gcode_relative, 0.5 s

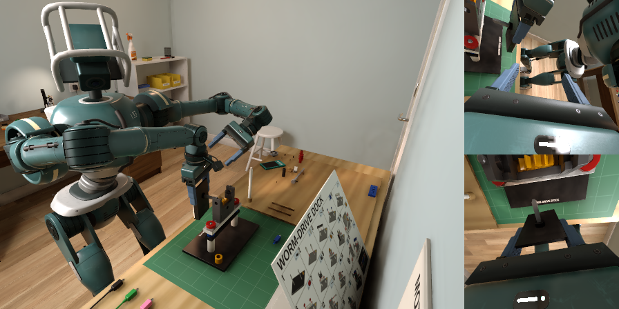R 378 75 137, 2 7 -100, 13 -99 -7, 69. L 347 232 212, -41 -71 -57, -89 19 41, 86. Base. Camera 859 -525 637, -47 77 -42, 85 53 3

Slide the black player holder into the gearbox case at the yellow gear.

T1 G91 G1 X14.0 Y-5.6 Z-3.7 A-3.0 B0.8 C-4.2 S59.5
